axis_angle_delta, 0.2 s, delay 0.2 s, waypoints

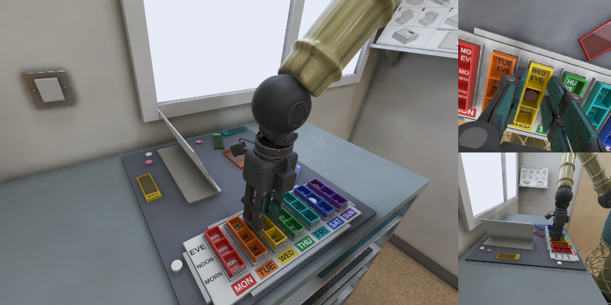R 586 -66 56, 0 0 -100, -30 -95 0, 30. Base. Camera 447 229 398, 52 -67 -53, -77 -64 4

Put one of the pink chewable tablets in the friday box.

position: 2.8 -1.3 1.4; rotation: -0.95 -0.11 0.29 0.1
base: 0.0 0.0 0.0
